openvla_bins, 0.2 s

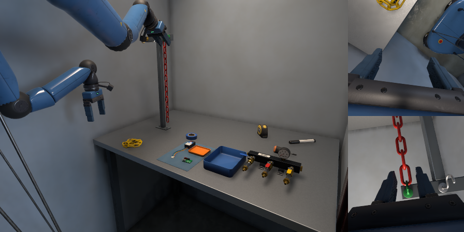R -50 -388 1086, 43 38 82, -85 -13 51, 40. L -373 -3 990, 6 95 31, -19 32 -93, 94. Base. Camera 457, -3 -96 -29

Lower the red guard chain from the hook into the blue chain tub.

128 128 128 128 128 128 109 128 128 128 128 128 128 255 128 128 128
